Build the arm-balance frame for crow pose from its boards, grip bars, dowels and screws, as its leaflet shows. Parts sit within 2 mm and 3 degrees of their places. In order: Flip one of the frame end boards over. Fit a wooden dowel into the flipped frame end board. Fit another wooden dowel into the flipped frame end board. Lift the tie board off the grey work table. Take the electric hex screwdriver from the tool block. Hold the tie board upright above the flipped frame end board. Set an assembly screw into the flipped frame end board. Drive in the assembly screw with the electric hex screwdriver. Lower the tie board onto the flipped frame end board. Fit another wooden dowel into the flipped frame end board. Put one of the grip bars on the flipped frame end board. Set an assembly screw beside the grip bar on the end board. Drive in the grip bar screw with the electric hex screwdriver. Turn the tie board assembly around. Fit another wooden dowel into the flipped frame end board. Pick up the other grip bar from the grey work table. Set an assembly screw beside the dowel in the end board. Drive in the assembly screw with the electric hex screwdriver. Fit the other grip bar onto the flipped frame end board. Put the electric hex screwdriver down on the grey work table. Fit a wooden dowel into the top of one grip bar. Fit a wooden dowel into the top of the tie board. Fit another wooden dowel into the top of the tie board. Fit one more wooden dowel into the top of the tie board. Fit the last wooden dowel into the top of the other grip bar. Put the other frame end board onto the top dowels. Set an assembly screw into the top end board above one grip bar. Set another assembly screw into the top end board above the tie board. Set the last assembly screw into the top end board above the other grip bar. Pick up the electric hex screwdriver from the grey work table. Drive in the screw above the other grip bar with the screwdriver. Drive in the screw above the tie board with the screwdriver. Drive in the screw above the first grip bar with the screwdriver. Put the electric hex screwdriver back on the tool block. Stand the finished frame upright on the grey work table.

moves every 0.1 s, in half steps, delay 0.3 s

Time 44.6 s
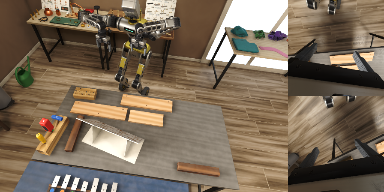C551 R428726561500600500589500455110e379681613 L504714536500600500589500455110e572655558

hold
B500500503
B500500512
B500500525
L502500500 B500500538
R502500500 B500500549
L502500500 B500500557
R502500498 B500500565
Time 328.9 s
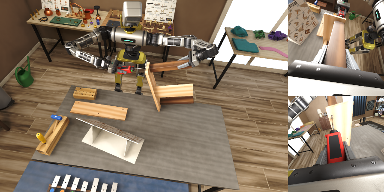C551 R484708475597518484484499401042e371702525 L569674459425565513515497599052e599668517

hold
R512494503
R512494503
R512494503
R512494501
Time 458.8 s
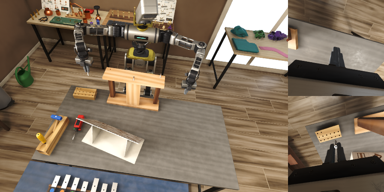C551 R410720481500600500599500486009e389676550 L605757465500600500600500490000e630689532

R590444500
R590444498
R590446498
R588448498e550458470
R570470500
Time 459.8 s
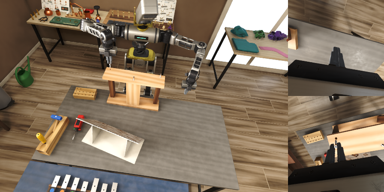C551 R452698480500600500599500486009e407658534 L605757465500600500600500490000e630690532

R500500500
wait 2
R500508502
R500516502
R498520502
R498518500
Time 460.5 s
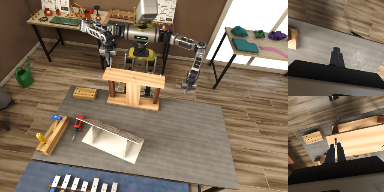C551 R452699480500600500599500486009e406659534 L605757465500600500600500490000e630689532

R500518500
R500518500
R500518500
R500516500
R500510500
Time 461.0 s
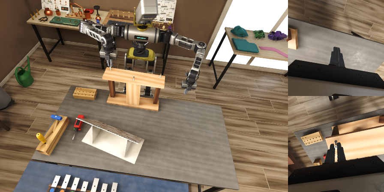C551 R452705481500600500599500486009e405661534 L605757465500600500600500490000e630689532

hold
hold
R500504500500500500513
hold
hold
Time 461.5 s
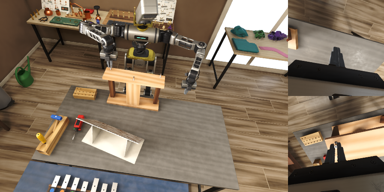C551 R452707481500600500599500486009e405663534 L605757465500600500600500490000e630689532

hold
R500488500
R500468500
R502452500
R502448500
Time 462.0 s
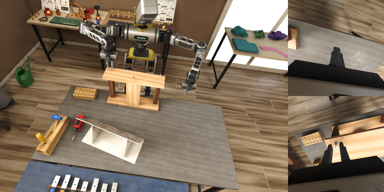C551 R452707481500600500599500486022e404663534 L605757465500600500600500490000e630690532

R500460500e510478503
hold
hold
R500502500
hold
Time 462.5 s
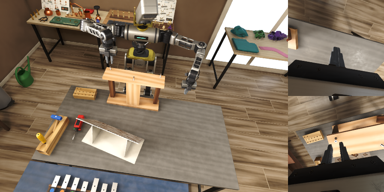C551 R452696481500600500599500486022e407658534 L605757465500600500600500490000e630689532

B505500501
B516500505
B532500510
B545501513
B551501515
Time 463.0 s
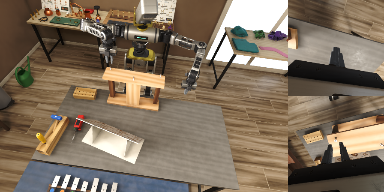C551 R452696480500600500599500487022e407658534 L605756464500600500600500490000e630689531

B550501515
B542500513
B528500509
B511500504
hold
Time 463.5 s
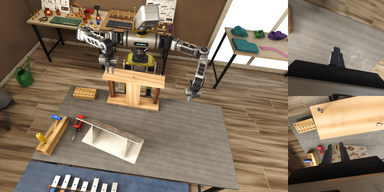C551 R456696451500600500600500492022e408658506 L610757444500600500600500496000e631689514

hold
hold
hold
hold
hold
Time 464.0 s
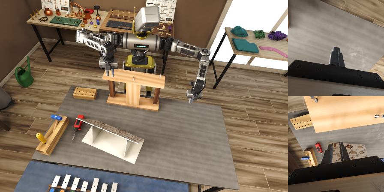C551 R457696447500600500600500493022e409658497 L611757441500600500600500497000e631689509

R475532484488492503540
R451562466478484506540
R438574461475480508523
R442572461473480508500
R445570463472482506500
R443570463472482506500e459540534
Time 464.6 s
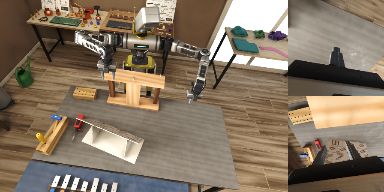C551 R452703443498600492600502499061e404662499 L611757441500600500600500497000e631689509

R443570463473480508500e465536533
R443570463473480508500e469540531
R444568461473482508500e471542531
R447564465475476510500e476538528
R468540479486450523500e486520519
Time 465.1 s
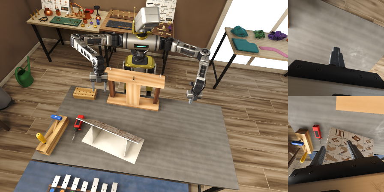C551 R436723432494594466598511515066e393673506 L611757441500600500600500497000e631689509

R489512493500424540500
R500500500504414550500
R500500500505410554500
R500500500505410554500
R500498500505410552500e502490500
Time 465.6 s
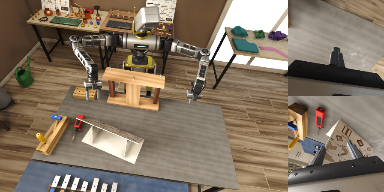C551 R426735425496587450580533550066e388680512 L611757441500600500600500497000e631689509

R500498500505410552500
R500500500505410552500
R500502500507410552500e502490500
R500500500505408552500
R500498500505408552500
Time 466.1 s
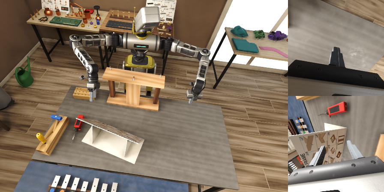C551 R426735425495586450495550587066e388679512 L611757441500600500600500497000e631689509

R496504498502416550500
R474530482493444539500
R453558470482472526500
R443570465475484518500e491528509
R441568463473486514500e491536509
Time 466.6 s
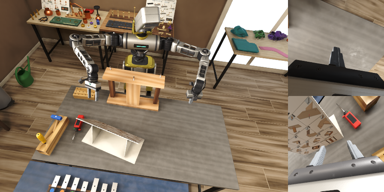C551 R425736425495586450415523547066e389678512 L611757441500600500600500497000e631689509

R441566463471486515500e491548509
R441568463471486517500
R441568463473488516500
R445566463473488516500
R447564467473486514500
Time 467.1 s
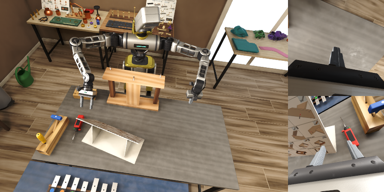C551 R411753416491572431404512525066e387687514 L611757441500600500600500497000e631689509

R451562468475486512500
R466542481485492509500
R486518495
hold
hold
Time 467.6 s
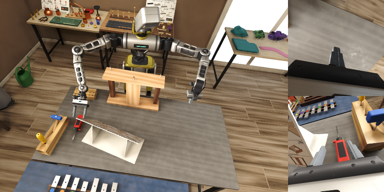C551 R396771406492552415401501511066e388703512 L611757441500600500600500497000e631689509

hold
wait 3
R500500502
hold
hold
hold
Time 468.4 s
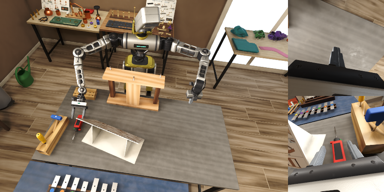C551 R394773406491550414400500510066e389706513 L611757441500600500600500497000e631689509

R498520496
R497542492
R499548490
R499542490
R499540492
R499540492
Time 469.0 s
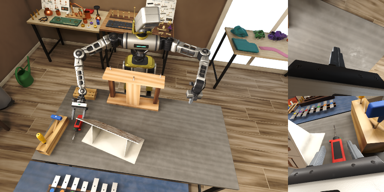C551 R394777405491550414400500510066e390709512 L611757441500600500600500497000e631689509

R500526496
hold
hold
hold
R500500500500498500460
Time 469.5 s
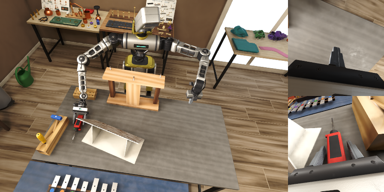C551 R394788403491550414400500510066e395719509 L611757441500600500600500497000e631689509

R500500500500498500460
R498500500500500500460
R498500500500502500490
R498496500500500500490
R500472500500500498490
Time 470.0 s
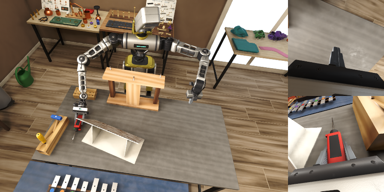C551 R394787403492550414400500509042e395719509 L611757441500600500600500497000e631689509

R504442504500504496500
R513420515501510490500
R521414528504514482500
R525410536506518475500
R528408540506520471500
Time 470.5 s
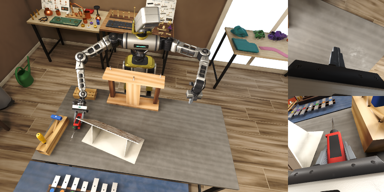C551 R395780404491551414401502512042e392713510 L611757441500600500600500497000e631689509

R532410539506520471500
R532410539506520471500
R534408539506520471500
R534406539506520471500
R534406539506522473500
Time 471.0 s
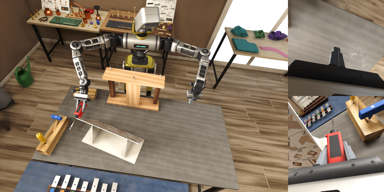C551 R402756414489558419408524530042e384695519 L611757441500600500600500497000e631689509

R531406537506522473500
R531406537504520472500
R531406537504520472500
R532406539506522471500
R531412535505524469500
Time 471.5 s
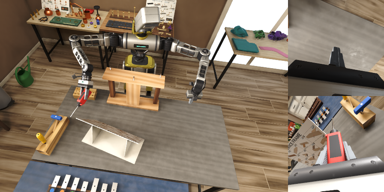C551 R410732425490566425425544549042e381689529 L611757441500600500600500497000e631689509

R520442520498538458500
R507476505493556444500
R500494498492564436500
R500498498492564436500
R500496500493562438500e500496502
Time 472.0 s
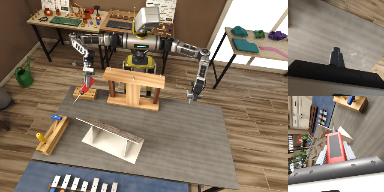C551 R417713434492571430461563567042e381686531 L611757441500600500600500497000e631689509

R500496500493562438500
R500496500493564438500
R502492504493562440500
R514462517498548454500
R525428534503532468500
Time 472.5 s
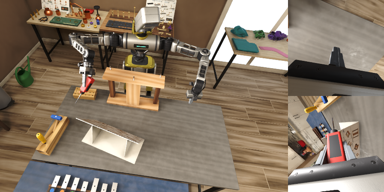C551 R417712434492571430543566562042e381686531 L611757441500600500600500497000e631689509

R534414543506526475500
R538418549506526479500
R543426554506526479500e511460483
R545432560506526479500
R548436566508526479500
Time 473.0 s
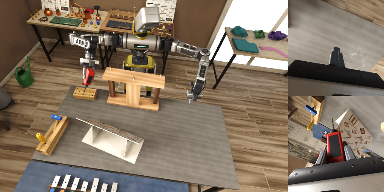C551 R422698441491575434582543537042e382683528 L611757441500600500600500497000e631689509

R550438566508526481500
R550438566506526481500
R550438566506528479500
R550438568508528479500e529442485
R552438566508526481500e530430501
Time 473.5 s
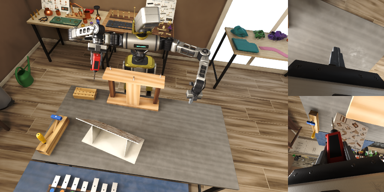C551 R435680458491580441596524517042e385672523 L611757441500600500600500497000e631689509

R550442564506526481500e530426519
R545450560506524481500e528438520
R530482542505516488500
R516512519501508494500
R505516506
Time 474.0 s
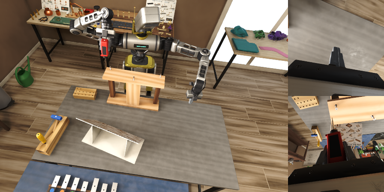C551 R449665475492585449600505492042e393656522 L611757441500600500600500497000e631689509

hold
hold
hold
hold
hold
hold
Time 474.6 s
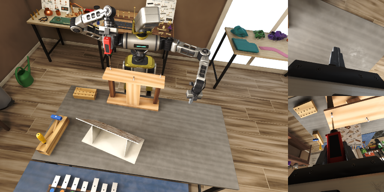C551 R452666480493587450599500487042e394652523 L611757441500600500600500497000e631689509

R500506500
R500514500
R500512502
R500506502
R500504500
R500504500
R500504500
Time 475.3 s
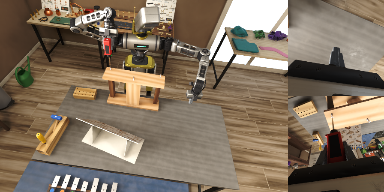C551 R452668480493587450599500487042e394653523 L611757441500600500600500497000e631689509

R500508500
R500512500502500500500
R500514500
R500514498
hold
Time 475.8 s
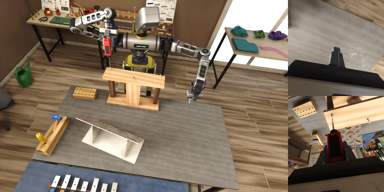C551 R452669480493586450599500487042e393654524 L611757441500600500600500497000e631689509

R498514498
R498516498
hold
R500516498
R500518498
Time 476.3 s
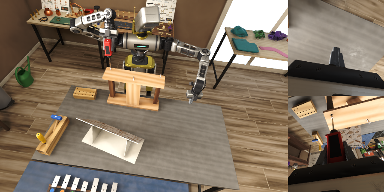C551 R452669480494586449599500487042e393654524 L611757441500600500600500497000e631689509

hold
hold
hold
hold
hold
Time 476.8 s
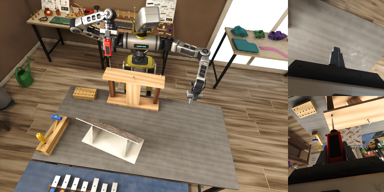C551 R452670480493586449599500488042e393655524 L611757441500600500600500497000e631689509

hold
hold
hold
R500510498
R500510498
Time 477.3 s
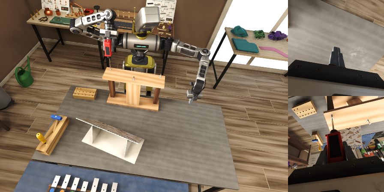C551 R452671480493586450599500488042e393655523 L611757441500600500600500497000e631689509

R500510498
R498510498
R498510498
R500512498
R500512498502504500500
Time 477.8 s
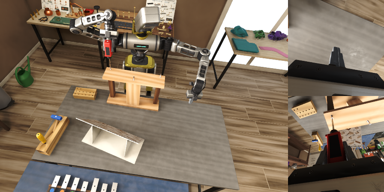C551 R452671480494586450599500488042e393655523 L611757441500600500600500497000e631689509

R500514498
hold
R498514498
R498514498
R498514498
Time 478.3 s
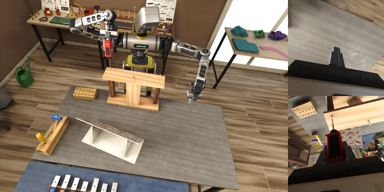C551 R452671480493586450599501488042e393655523 L611757441500600500600500497000e631689509

R500514498
R500514498
R498514498
R498514498
R498514498
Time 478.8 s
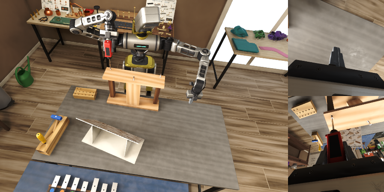C551 R452672480494586450599500488042e392656523 L611757441500600500600500497000e631689509

hold
R498514498
R498514498
R498516498
hold
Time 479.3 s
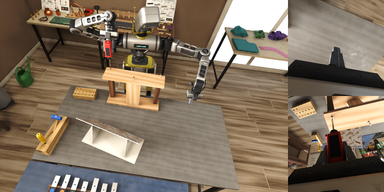C551 R452673480494586449599501489042e392656523 L611757441500600500600500497000e631689509

hold
R498514498
R498516498
hold
R498516496
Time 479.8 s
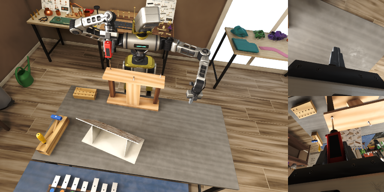C551 R452673480494586449599500489042e392656524 L611757441500600500600500497000e631689509

hold
R498516498
R498516498
R498518498
hold
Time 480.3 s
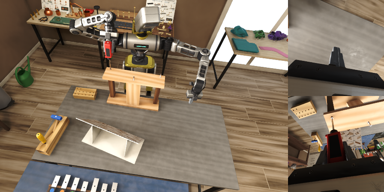C551 R452674480494586450599500489042e392657524 L611757441500600500600500497000e631689509

R498518496
R498518496
R498518496
R498518496
R498518496
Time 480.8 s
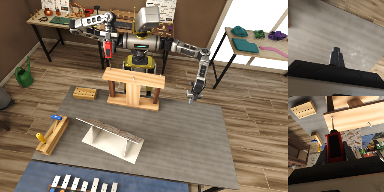C551 R452674480494586449599501489042e391657524 L611757441500600500600500497000e631689509

R498518496
R498518496
R498518496
R498518498
R498518498
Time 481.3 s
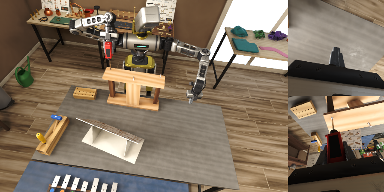C551 R452675480494586449599501490042e391657524 L611757441500600500600500497000e631689509

R498518496
R496518496
R498518496
R498518496
R498520496
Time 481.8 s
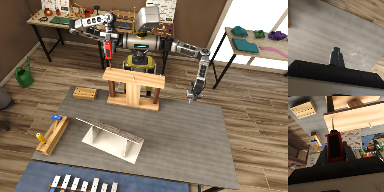C551 R452676480494586449599501490042e391657524 L611757441500600500600500497000e631689509

hold
hold
R496520496
hold
hold
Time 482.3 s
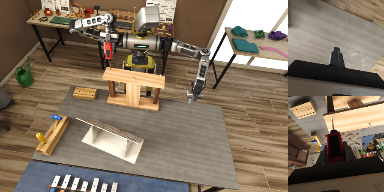C551 R452676480494586449600501490042e391658524 L611757441500600500600500497000e631689509

R498518496
hold
hold
hold
R496512496504508498500
